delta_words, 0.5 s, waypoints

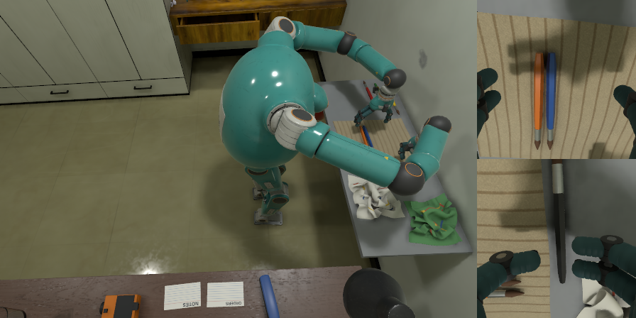R 620 957 558, 0 100 0, 4 0 -100, 26, tips 0 -22 129, 12 21 131, -12 21 131. L 542 942 767, 0 100 -2, 100 0 4, 111, tips 0 65 146, 12 -63 147, -12 -63 147. Base. Camera 1840, -4 85 53, 100 5 0

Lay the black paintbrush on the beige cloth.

R left 1 down 4 near 2 open 1t500500500i500501500m500501500 L right 12 up 2 away 35 cw 1 close 33t500486499i500521499m500523499 B500500500
